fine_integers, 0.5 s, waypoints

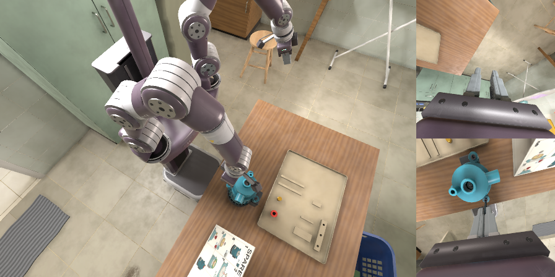R 360 -124 287, 0 0 -100, -6 -100 0, 5. L 328 429 420, 32 30 -90, -38 91 16, 24. Base. Camera 395 -318 1004, -25 37 -89, 86 51 -3
35981,-12351,28728,-31386,949,-2,519,32814,42909,42044,-4970,26921,3346,2371,0,0,0

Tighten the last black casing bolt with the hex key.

35934,-12328,28263,-31394,-193,10,0,32804,42914,42045,-4970,26918,3346,2371,13,8,5
